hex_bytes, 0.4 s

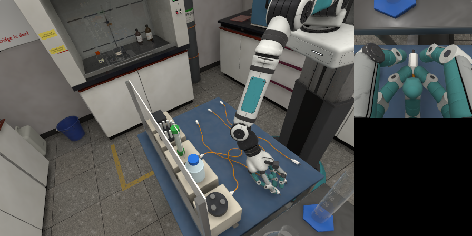R 249 718 348, 39 75 -53, -75 59 29, 23, tips 0 -28 146, 27 -9 147, 5 8 147, 12 -17 93, -9 -3 147. Base. Camera 775, -12 66 75, 98 18 0

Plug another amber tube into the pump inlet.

8BA82179C55A845A85E0E800800800800800800800800800800800800800800800800800800
